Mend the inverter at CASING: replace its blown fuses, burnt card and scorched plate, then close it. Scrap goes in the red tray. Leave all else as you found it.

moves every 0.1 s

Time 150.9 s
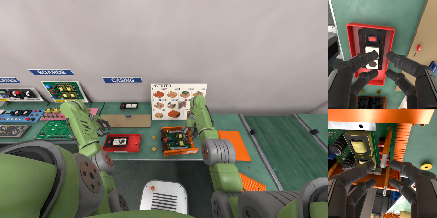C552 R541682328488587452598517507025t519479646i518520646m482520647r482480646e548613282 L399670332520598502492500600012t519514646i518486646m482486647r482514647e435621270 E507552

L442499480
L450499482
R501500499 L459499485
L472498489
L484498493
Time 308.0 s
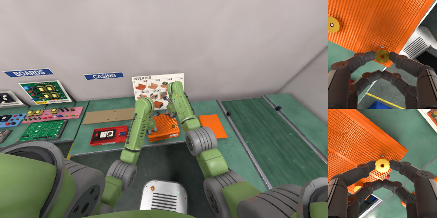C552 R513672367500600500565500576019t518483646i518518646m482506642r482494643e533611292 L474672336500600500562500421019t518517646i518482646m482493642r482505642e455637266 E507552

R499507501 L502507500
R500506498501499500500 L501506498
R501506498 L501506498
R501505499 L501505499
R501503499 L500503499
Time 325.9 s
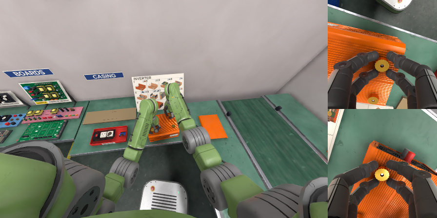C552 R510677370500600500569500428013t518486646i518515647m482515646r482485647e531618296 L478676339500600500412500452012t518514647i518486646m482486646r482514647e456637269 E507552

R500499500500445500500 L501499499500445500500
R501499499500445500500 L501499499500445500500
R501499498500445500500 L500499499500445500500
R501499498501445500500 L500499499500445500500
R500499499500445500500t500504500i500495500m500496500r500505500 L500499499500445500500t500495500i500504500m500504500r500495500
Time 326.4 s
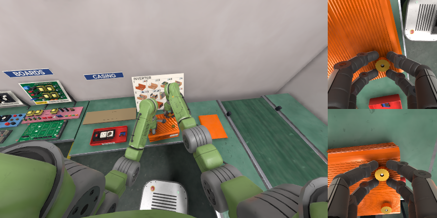C552 R510677370500600500597500523012t518486646i518515647m482514646r482486647e531614295 L478676339500600500497500400012t518514647i518486646m482486646r482514647e457641270 E507552

R500499499500445500500 L500499499501445500500
R500499499500451500500t500504500i500495500m500495500r500505500 L500500498500452500500t500495500i500504500m500505500r500495500
R501500498500463500500t500504500i500495500m500495500r500505500 L501499498500463500500t500495500i500505500m500505500r500495500
R500498499500477500500t500504500i500495500m500495500r500505500 L501499499500477500500t500495500m500505500r500495500
R501499499500490500500t500504500i500495500m500495500r500505500 L500500499500490500500t500496500i500505500m500505500r500495500
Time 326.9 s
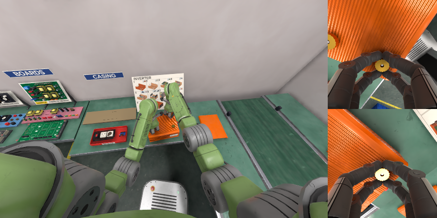C552 R510677370501600500560500580000t518493646i518507647m482508647r482493647e531611295 L479676339500600500561500421000t518506647i518492647m482492647r482507647e456642270 E507552

Rt500502499i500496498m500497498r500504498 Lt500497499i500504499m500504499r500495498
Rt500507497i500488495m500489495r500512495 L500499499t500492496i500512495m500512495r500488494
Rt500508496i500488494m500489495r500512494 Lt500491496r500488494
R500499499500506500500t500509496i500488494m500488495r500513494 L500499499500506500500t500491496i500513494m500512494r500487494
R500499498500517500500t500508497i500489495m500486494r500515493 L500499499500517500500t500491496i500513494m500514493r500485493
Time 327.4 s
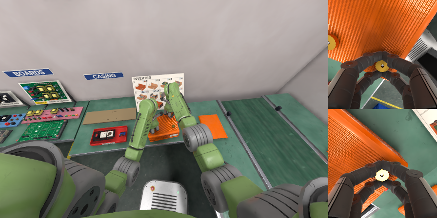C552 R510677370501600500565500576000t518495646i518502645m482504645r482496646e531611295 L478677339500600500556499417000t519503646i518496646m482494646r482506647e456642270 E507552

R500499498500530500500t500510495i500487493m500484492r500517491 L500499498500531501500t500490495i500515492m500516491r500483491
R500499499500543500500r500514493 L500499498500544500500m500516492
R500499499501551500500t500510495i500487493 L500499499500551500500t500489494i500517491m500518491r500481490
R500499499501554500500t500512494i500485492m500484491r500516491 L500499499500553500500t500487493i500520489m500520489r500479488
R500499499500554500500t500513493i500483490m500482490r500518490 L500499499500554500500t499486493i500522488m500522488r500477487
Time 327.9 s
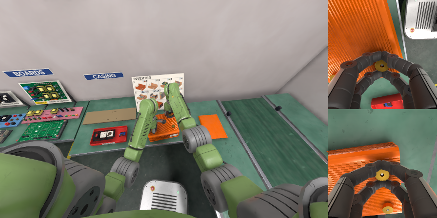C552 R510677370500600500600500500000t519495646i518502645m482504646r482497645e531615295 L478676339500600500473500404000t519503646i518494646m482495646r482505646e456639269 E507552

R500499499500554500500t500515492i500481489m500479488r500520488 L500499499500554500500
R500499499501555500500 L500499499500554500500
R500499499501554500500 L500499499500554500500t500487492
R500499499500554500500 L500499499500554499500t500486492i500523487
R500499499500554500500 L500499499500554499500
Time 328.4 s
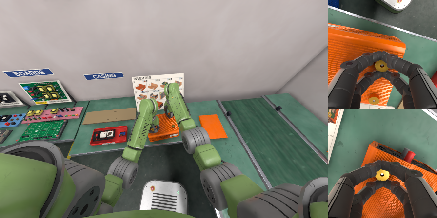C552 R510677370500600500552500414000t519495646i518502645m482505646r482497645e531618295 L478677339500600500404500473000t519502645i518494647m482495646r482505646e456635268 E507552

R500499499500554500500 L500499499500554500500
R501499499500554500500 L501499499501554500500
R501499499500554500500 L501499499501554500500
R500499499501554500500 L500499499500554500500r500476487
R500499499501554500500 L501499499500554500500
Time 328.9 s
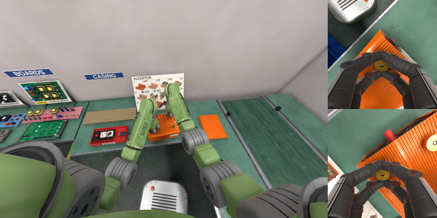C552 R510677370500600500455500411000t519495646i518502645m482505646r482497645e531621296 L478676339500600500426500567000t519502645i518494647m482495646r482505646e456630267 E507552

R501499499500554500500 L500499499500554500500
R501499499500555500500 L500499498500554500500
R500499499500555500500 L500499498501554500500
R500499499500554500500 L501499499501554500500
R501499499500554500500r500520489 L500499499500554500500
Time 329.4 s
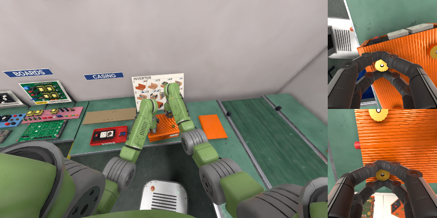C552 R510677370501600500400501492000t519495646i518502645m482506646r482497645e530623296 L478676339500600500519500598000t519502645i518493647m482495646r482505646e455626266 E507552

R500499499500554500500 L500500498500554500500
R500499499500554500500 L500500499500554500500
R500499499501554500500 L500500499500555500500e500498501
R500499499501554500500e501502501 L500500499500554500500
R501499499500554501500 L500499499500554500500e500502501
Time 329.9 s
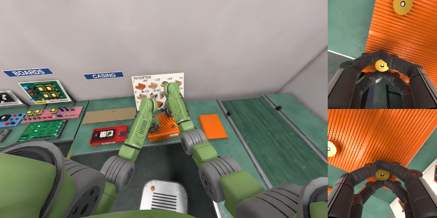C552 R510676370500600500441500581000t519494647i518502645m482507647r482497645e530625296 L479676339500600500593500536000t519502645i518492647m482495646r482505646e455622266 E507552

R501499499500554501500e501498501 L500499499500554500500
R501500499500550500500t499514493i500484491m500479489r500518490 L500499499500550500500t500489494i500522488m500519490r500479489e500504501
R500499499500541500500t499506496i500494496m500490494r500507495e500496501 L500499499501541500500t500498498i500511494m500508495r500491495
R500500498500529500500t500497499i500507501m500503499r500494500 L500500499500529500500t499508500i500498498m500496499r500504499e500501500
R501499499500517500500t500493500i500511502m500507500r500489502 L501499499500517500500t499511501i500493499m500491500r500509500
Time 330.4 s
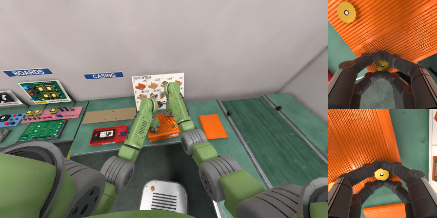C552 R510675370500600500511500599000t519490646i518505645m482509646r482494645e531624296 L478675339500600500593500462000t519507645i518492646m482495644r482505645e455621265 E507552

R501499498500502500500r500491502 L501499499500502500500i500493500m500488502r500512502
R500499498500486500500i500509502r500492502 L500499499500486500500r500510502
R500500498500470500500t500499500i500504500r500497500 L500500499500470500500m500497501r500503501
R500499499500456500500 L500499499500455500500
R500499499500448500500 L501499499500447500500
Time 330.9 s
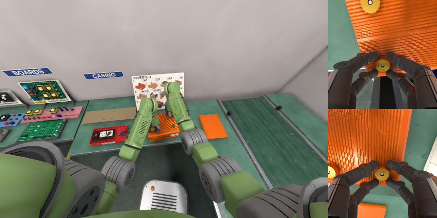C552 R510675370500600500463500593013t519486647i518515646m482514647r482486647e531624296 L478675339500600500599500511012t518514647i518486646m482485647r482515647e455623266 E507552

R501499499500445500500 L501499499500445500500m500501500
R501499499500444500500 L501499498501445500500
R501499499500445500500i500499500 L500499499501445500500
R500499499500445500500 L500500499500445500500
R500499499500445500500 L500500499499445500500
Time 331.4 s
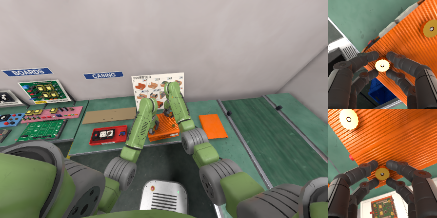C552 R510675370500600500401500515012t519486647i518514646m482514647r482486646e531622296 L478675339500600500541500591012t518514647i518486646m482486647r482515647e455629267 E507552

R500500498500445500500 L501500499500445500500
R501499498500445500500 L501499499500445500500
R501499499500445500500 L500499499500445500500
R501499499500445500500 L500499499500445500500
R500499499500445500500 L500500499500445500500
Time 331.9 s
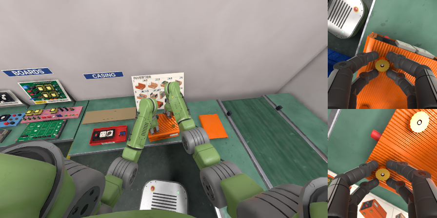C552 R510675370500600500437500423012t519486647i518514646m482514647r482486646e531620296 L478675339500600500442500581012t518514647i518486646m482486647r482515647e456634268 E507552

R500499499500445500500 L500500499500446500500e501503503
R500499499500445500500 L500499499500446500500
R500499498500445500500 L501499499500445500500
R501500498500445500500 L501500499500445500500
R501499499501445500500 L501499499500445500500
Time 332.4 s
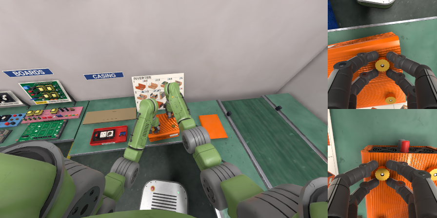C552 R510676370500600500535500406012t519486647i518514646m482514647r482486646e531617296 L478676339500600500400500491012t518514647i518486646m482486647r482515647e456639269 E507552

R501499499501445500500 L500499499500445500500
R500499499500445500500 L500499499500445500500
R500499499500445500500 L500500499500445500500
R500499499500445500500 L500500499500445500500
R501499498500445500500e500497501 L500499499500445500500
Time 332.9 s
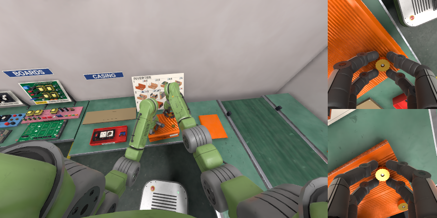C552 R510676370500600500598500482012t519486647i518514646m482514647r482486646e531614295 L478676339500600500457500410012t518514647i518486646m482486647r482515647e457642270 E507552

R501499498500445500500 L500499498500445500500
R500499499500445500500t500506500i500496500m500495500r500505500 L500499498500445500500t500495500i500504500m500505500r500494499
R500499499500445500500 L501499499500446500500
R500499499500451500500t500506500i500496500m500494500r500505500 L501499499501452500500t500495500i500504500m500505500r500494500
R501500499500463500500t500506500i500495500m500494500r500505500 L500499499501463500500t500495500i500504500m500505500r500495500
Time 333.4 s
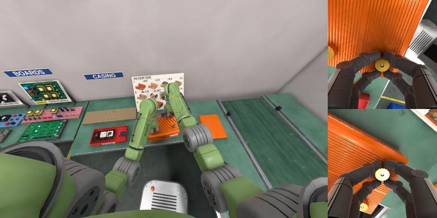C552 R510676370500600500571500571002t519492647i518510646m482509647r482490647e531612295 L478676339500600500549500413003t518509647i518490646m482491647r482509647e457641270 E507552

R501499499500477500500m500494500r500505500 L500499499500476500500t500495500i500504500m500505500r500495500
R501499498500490500500i500495500r500505500 Lt500498500i500504500m500505500r500496500e499490497
R500499499t500504498i500495498m500495498r500505498 L500499499500498500500t500501500i500505500m500501500
Rt500507497i500491496m500490495r500509496 L500500499t500493497i500508497m500510496r500491496
Ri500491496m500489495r500510496 Lt500487494i500513493m500516492r500485492
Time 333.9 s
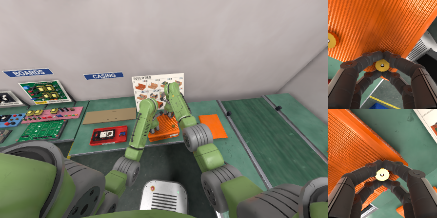C552 R510676370500600500560500580000t519495647i518507647m482506647r482493647e531611295 L478676339500600500562500421000t518507647i518494646m482493647r482506647e457641270 E507552

Rt500510495i500487494m500485493r500514493 Lt500487494i500514492m500518491r500483491
R500499499500506500500t500512494i500484492m500483491r500516492 L500499499501506500500t500487494i500515492m500518491
R500499499500517500500 L500499499501517500500
R500499499500530500500i500484492m500482491r500517492 L500499499500530500500i500514493
R501499499500543500500 L500499499500543500500i500516492m500518490r500483491
